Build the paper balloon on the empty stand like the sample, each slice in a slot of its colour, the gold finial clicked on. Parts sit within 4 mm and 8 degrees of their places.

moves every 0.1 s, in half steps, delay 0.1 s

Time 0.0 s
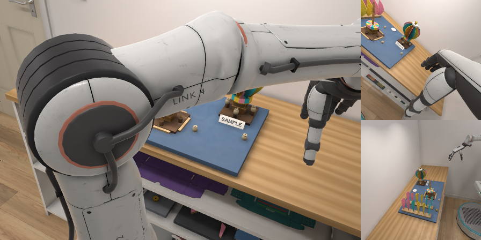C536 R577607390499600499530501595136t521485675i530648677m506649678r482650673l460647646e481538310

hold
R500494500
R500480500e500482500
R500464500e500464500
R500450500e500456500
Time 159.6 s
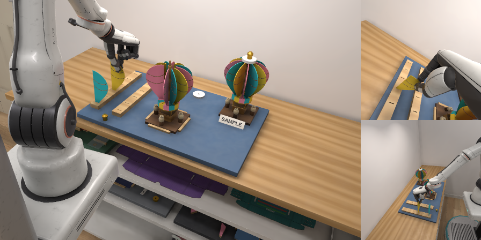C536 R448648541501600508552493585000t521553677i524571678m509562600r486557589l470556581e431523423

R501478498
R500464498m500500496r500501496l500501497
R500456498m500500496r500501496l500501497
R501468498
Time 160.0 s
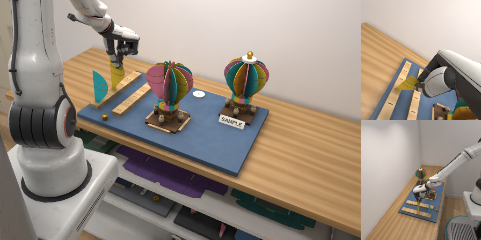C536 R448643541501600508552493585000t521553677i524571678m509562595r486558585l470557576e430522421

R501490498t502513496m500500496r499501497l500501497
hold
Rm500501497r499502498l500501498
R501498496
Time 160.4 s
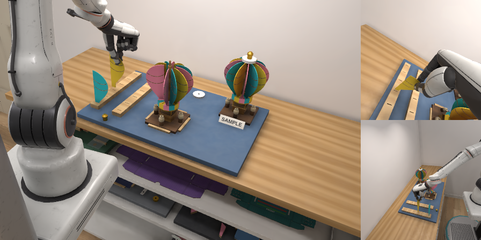C536 R448640541501600508552493585000t522553677i524571678m509562591r486559581l469558573e430522418

R507494486498508500500
R513488472498520500500i501496498m500501499r500502499
R523480451497538503500
R531476434497554503500
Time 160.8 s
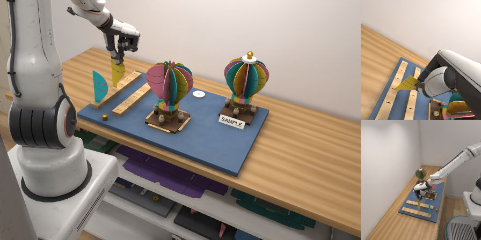C536 R450639537501600507561494579000t522553677i524571678m509564589r486561580l469559572e430521417

R536474423494562501500
R539476418494566501500
R537478418494566501500
R537478416494568500500
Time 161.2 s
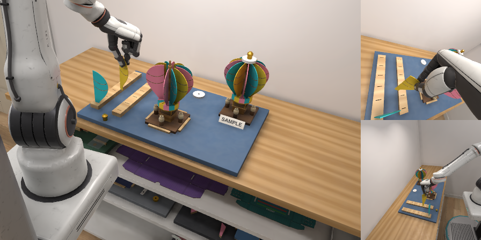C536 R458633520502600504590497543000t522553677i524571678m509564589r486561580l469559572e429520409

R535478419494568500500
R536478421494568501500
R538480420494568501500
R538482422494568500500
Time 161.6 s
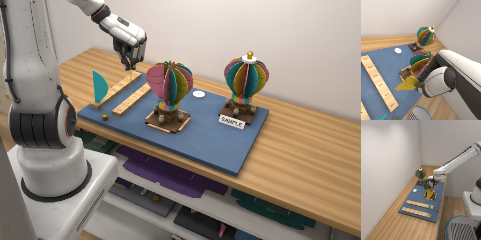C536 R465628503502600502600498493000t522553677i524571678m509564589r486561580l469559572e429519406

R540480428494566500500
R543480433496566499500
R546482439495564497500t502514496i500497499
R543484448495558497500
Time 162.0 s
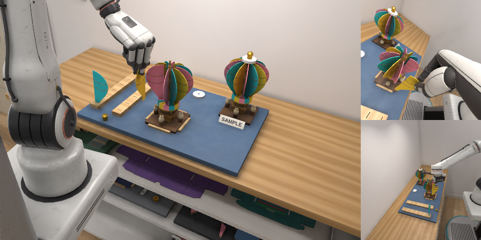C536 R474624488503600500584498446000t522553677i524571678m509564589r486561580l469559572e430519406

R532488463496542499500
R521494478498526499500
R510498489498512499500
hold
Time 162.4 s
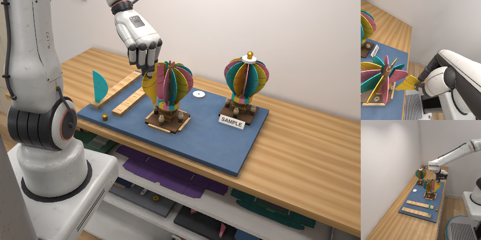C536 R480622481503600498566496425000t522554677i524572678m509564589r486561580l469559572e432520409

hold
hold
hold
R507500504
R514502513
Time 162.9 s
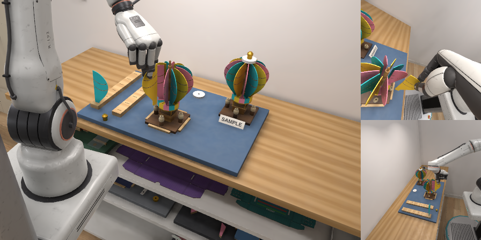C536 R480622480503600497566495425000t522554677i524572678m509564589r486561580l469559572e432520410

R520504522
R525506527500500498500
R525506527500498498500
R522504523
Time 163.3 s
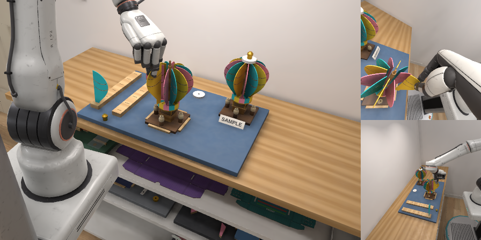C536 R484623485504600496566495425000t522554677i524572678m509564589r486561580l469559572e434521415

R514502515
R508500506
R502498501
hold
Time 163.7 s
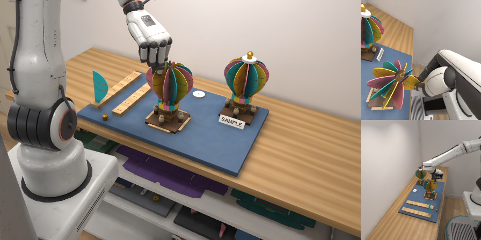C536 R488624489504600496567494426000t522554677i524572678m509564589r486561580l469559572e435522420

hold
hold
hold
R501502498
R501504498
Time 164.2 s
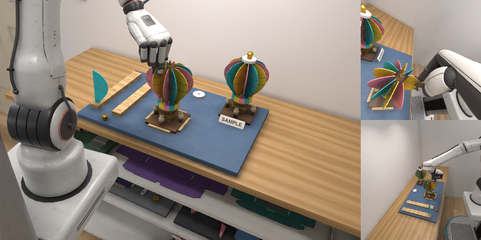C536 R488624489504600496567494426000t522554677i524572678m509564589r486561580l469559572e435522419

R499508496
R500510498
hold
hold
